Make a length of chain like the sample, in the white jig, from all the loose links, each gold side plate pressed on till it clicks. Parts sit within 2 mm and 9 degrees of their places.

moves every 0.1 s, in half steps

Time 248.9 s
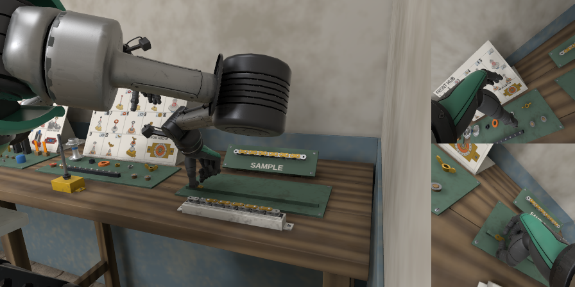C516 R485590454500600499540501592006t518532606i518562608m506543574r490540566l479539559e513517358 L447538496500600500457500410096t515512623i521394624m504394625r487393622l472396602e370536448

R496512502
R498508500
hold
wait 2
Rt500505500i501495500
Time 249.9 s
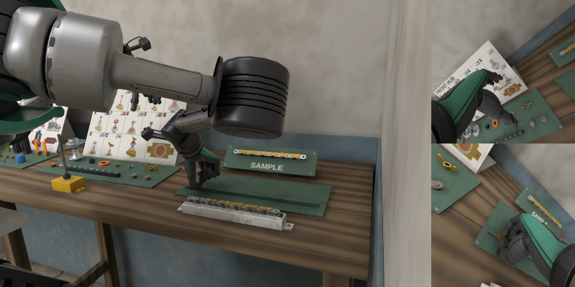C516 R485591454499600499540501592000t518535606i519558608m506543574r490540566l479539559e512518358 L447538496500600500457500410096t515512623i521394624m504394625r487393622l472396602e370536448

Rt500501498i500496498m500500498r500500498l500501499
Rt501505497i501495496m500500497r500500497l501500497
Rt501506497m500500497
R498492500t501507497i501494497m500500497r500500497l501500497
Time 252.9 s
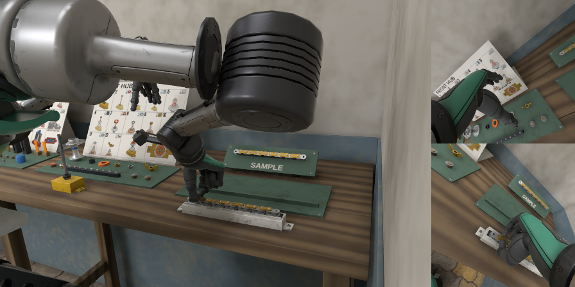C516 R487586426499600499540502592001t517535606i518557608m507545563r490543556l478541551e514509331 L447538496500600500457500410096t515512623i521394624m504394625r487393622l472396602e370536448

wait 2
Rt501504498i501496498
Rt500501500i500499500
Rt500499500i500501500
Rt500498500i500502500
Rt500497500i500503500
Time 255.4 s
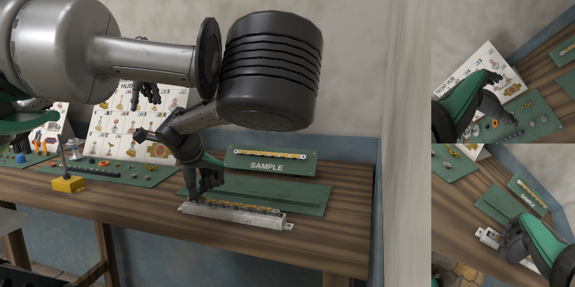C516 R487585425499600499542502591000t518538606i520552608m507543574r490540566l479539560e514508331 L447538496500600500457500410096t515512623i521394624m504394625r487393622l472396602e370536448

R500518500t500504500
R500522498t500505500
R500530498t501500500i500499500
R500532498498500500500t501503499i501496499m500500499r500500499l500500499
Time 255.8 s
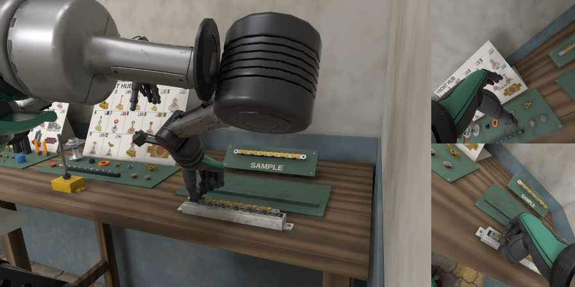C516 R487587426499600500542500591000t517539605i519551606m507543574r490540566l479539560e514509331 L447537495501600500457501410096t515512623i521394624m504394625r487393622l472396602e370536448

R500528498t501505498i501494498m500500497r500500497l501500497
R498518496t501507498 L504502504
R498506496m500500497r500500497l501501497
R498498496t501506499m500500497r500500497l501501497
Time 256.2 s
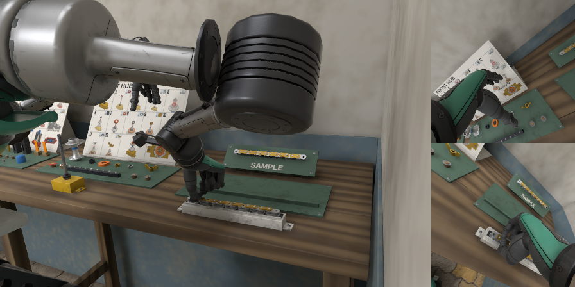C516 R487587426499600500542501591000t518540605i520550606m507543571r490540563l479539557e514509331 L447538496500600500457500410096t515512623i521394624m504394625r487393622l472396602e370536448

R498494498m500500497
Rm500500497r500500497l500500498
Rt501506497i501494497m500500497r500501497l500500498
R500498500m500500497l500500498
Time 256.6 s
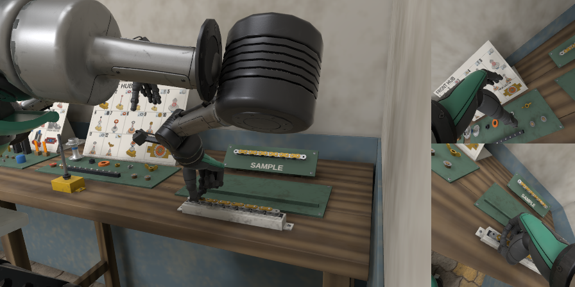C516 R487586425499600499542502591000t518540606i520550607m507543567r490541559l479540554e514509331 L447537496500600500457500410096t515512623i521394624m504394625r487393622l472396602e370536448

Rm500500497r500501498l500501498
Rt501507497r499501498
Rm500501498l500501499
R500498500t501506497i499495497
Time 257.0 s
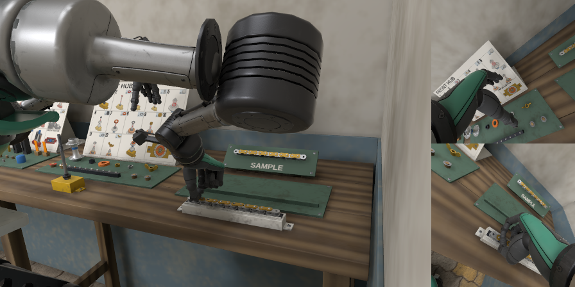C516 R487586425499600499541502591000t517540606i522550607m507544564r490542557l478541552e514509331 L447538496500600500457500410096t515512623i521394624m504394625r487393622l472396602e370536448

R500490500t500500499i498500499m500500502r500500502l500500501
R500480498t500490500i498511500m500499507r500499504l500499503
R507466493t499485501i497519501m500498508r500499508l501498507
R518456484t500486502i497518501m500499507r500499506
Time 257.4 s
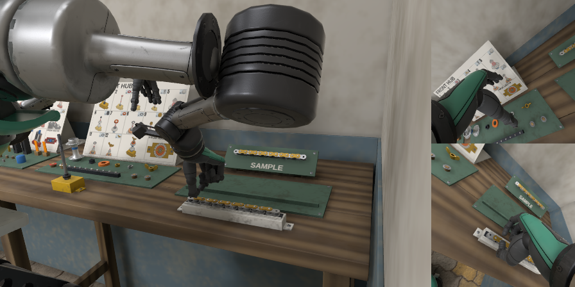C516 R488581425499600499542501591008t517529606i519563608m507542571r490541563l479539557e514507330 L447538496500600500457500410096t515512623i521394624m504394625r487393622l472396602e370536448

R536450470t500491502m499501505r500500504
R551450456t500497500r500500502l500500502
R565450445
R571450438
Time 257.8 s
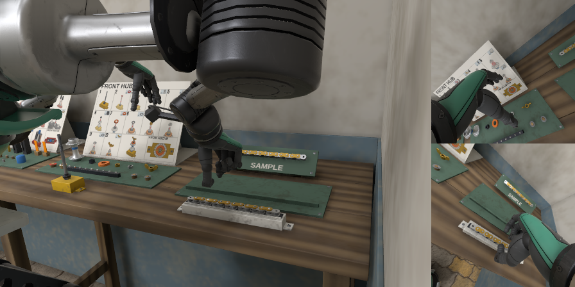C516 R499571416499600499542501591018t517524607i517570608m506544574r490541565l479539559e511498317 L447538496500600500457500410096t515512623i521394624m504394625r487393622l472396602e370536448

R576450434
R576454436i500499500
R569472443e458468443
R558490450
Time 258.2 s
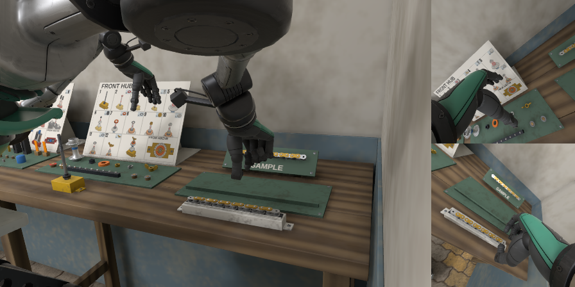C516 R513564404499600499541501591017t517524607i517569608m506544574r490541566l479539560e502489302 L447538496500600500457500410096t515512623i521394624m504394625r487393622l472396602e370536448

R540500464
R527500479
R511500491
hold
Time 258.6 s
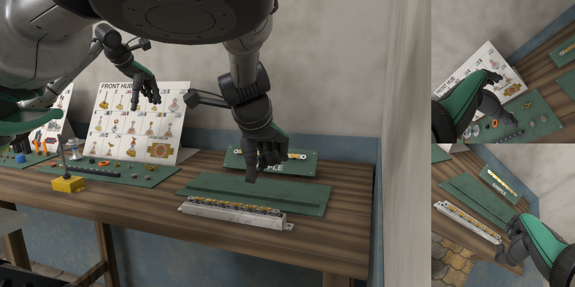C516 R518564400499600499541501591017t517524607i517569608m506544574r490541566l479539560e499486298 L447538496500600500457500410096t515512623i521394624m504394625r487393622l472396602e370536448

hold
hold
hold
hold
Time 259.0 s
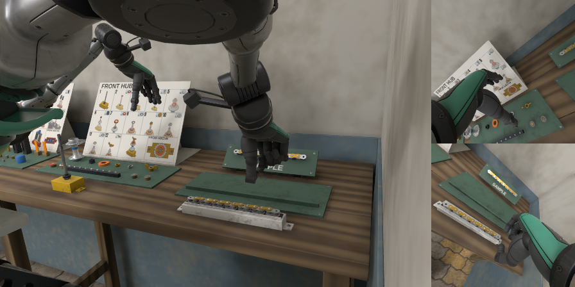C516 R518564399499600499542501591017t517524607i517569608m506544574r490541566l479539560e499486298 L447538496500600500457500410096t515512623i521394624m504394625r487393622l472396602e370536448

hold
hold
hold
hold
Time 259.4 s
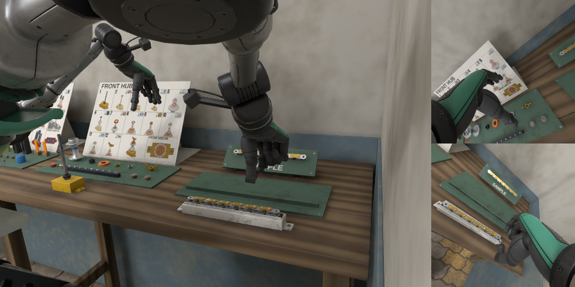C516 R518564399499600499542501591017t517524607i517569608m506544574r490541566l479539560e499486298 L447538496500600500457500410096t515512623i521394624m504394625r487393622l472396602e370536448

done
